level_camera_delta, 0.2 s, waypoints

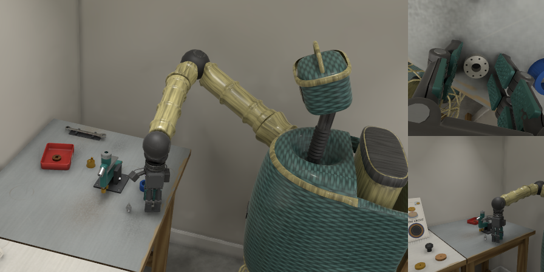R -44 1012 1145, 0 100 0, -17 0 99, 46. Camera 1033, 7 54 84, 99 -13 0

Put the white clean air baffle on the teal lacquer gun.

R500500500500500500460
